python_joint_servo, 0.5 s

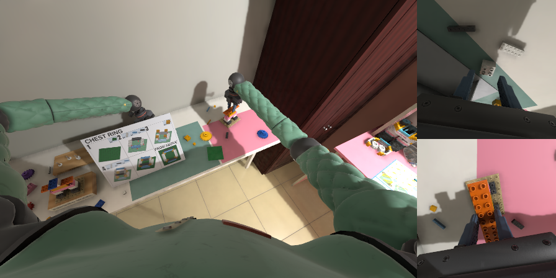R joints 47 16 -49 72 -138 96 81, 894 -78 118, 0 0 -100, -70 -72 0, 31. L joints 66 59 -99 89 -80 59 88, 710 414 64, -14 -31 -94, 91 -42 0, 45. Torso joints 859. Base. Head 5 55. Camera 137 11 846, 56 5 -83, 9 -100 0
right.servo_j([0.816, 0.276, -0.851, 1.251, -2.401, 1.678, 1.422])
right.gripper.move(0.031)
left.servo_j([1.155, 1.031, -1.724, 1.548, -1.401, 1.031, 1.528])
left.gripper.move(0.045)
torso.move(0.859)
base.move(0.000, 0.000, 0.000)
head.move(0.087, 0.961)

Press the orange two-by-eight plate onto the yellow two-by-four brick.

right.servo_j([0.815, 0.278, -0.851, 1.251, -2.401, 1.677, 1.421])
right.gripper.move(0.021)
left.servo_j([1.156, 1.028, -1.724, 1.548, -1.402, 1.032, 1.531])
